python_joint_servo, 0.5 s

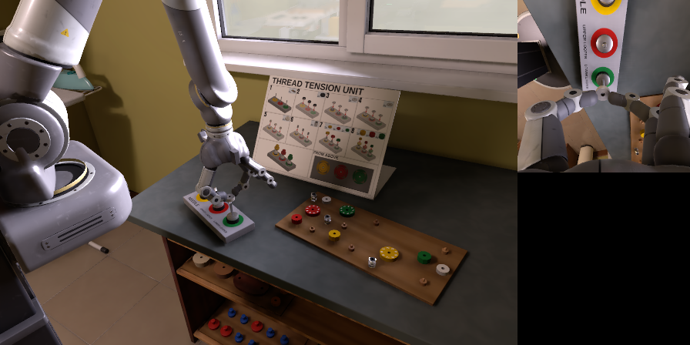R joints 17 30 18 136 -37 20 32, 421 -2 861, 0 0 -100, 99 -13 0, 15, tips 0 -22 158, 30 111 168, 0 17 160, -30 110 168. Torso joints 800. Camera -31 -678 1406, 54 66 -51, 74 -67 -9
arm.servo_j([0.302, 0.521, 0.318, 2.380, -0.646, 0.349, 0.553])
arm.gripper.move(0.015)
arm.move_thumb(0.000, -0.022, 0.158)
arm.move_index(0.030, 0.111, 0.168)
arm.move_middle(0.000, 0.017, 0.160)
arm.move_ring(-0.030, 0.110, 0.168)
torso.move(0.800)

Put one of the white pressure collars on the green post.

arm.servo_j([0.191, 0.627, 0.195, 2.359, -0.681, 0.229, 0.653])
arm.gripper.move(0.001)
arm.move_thumb(0.000, -0.020, 0.157)
arm.move_index(0.030, 0.116, 0.164)
arm.move_middle(0.000, 0.013, 0.159)
arm.move_ring(-0.030, 0.111, 0.168)
